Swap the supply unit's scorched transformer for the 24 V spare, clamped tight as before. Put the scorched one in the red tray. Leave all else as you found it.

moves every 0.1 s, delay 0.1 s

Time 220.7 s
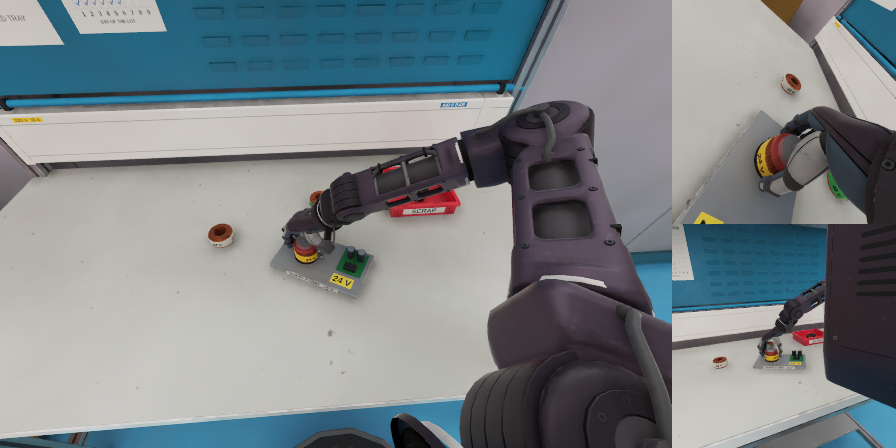C548 R483626346500600500410500544076t513494604i518582606m503583606r489580603l476580590e562551326 E472548

Ri500507498r500510499l500508496
Rt500501500i500503499
hold
hold
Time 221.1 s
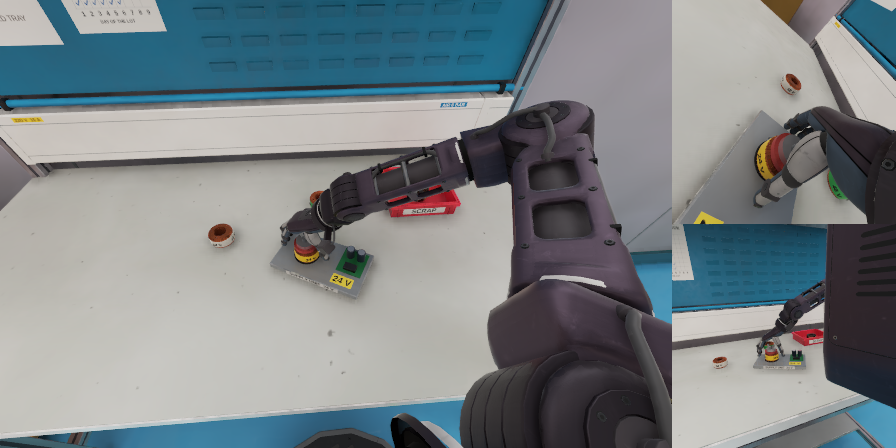C548 R483626346500600500410500544081t513490603i518589604m503589605r489590602l476588586e562551326 E472548

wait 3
R500494499
R500486499
R499479498e507494497
R499475498e509493496
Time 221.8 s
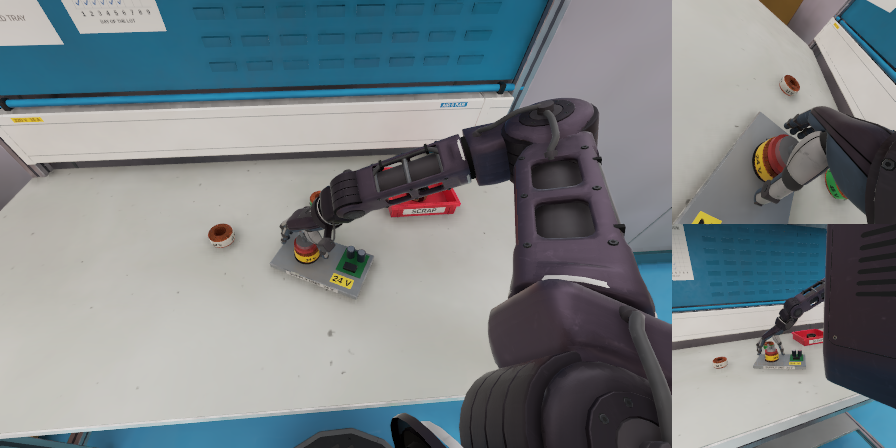C548 R483623346500600500410500544081t513490603i518589604m503589605r489590602l476588586e563549325 E472548

R500467499
R500459499
R499454499
R499454498
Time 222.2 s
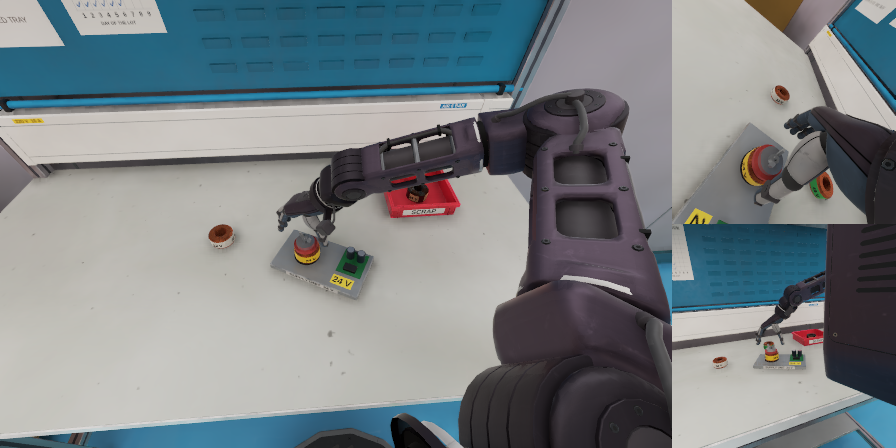C548 R483610345500600500410500544081t513490603i518589604m503589605r489590602l476588586e567543323 E472548

R499462499
R499472499
R499483500e503490497
R499491500
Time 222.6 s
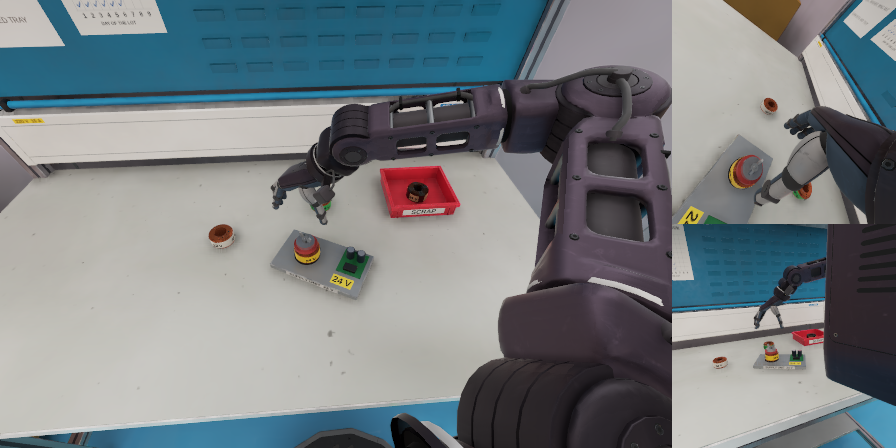C548 R483596345500600500410500544081t513490603i518589604m503589605r489590602l476588586e568538321 E472548

hold
hold
hold
hold
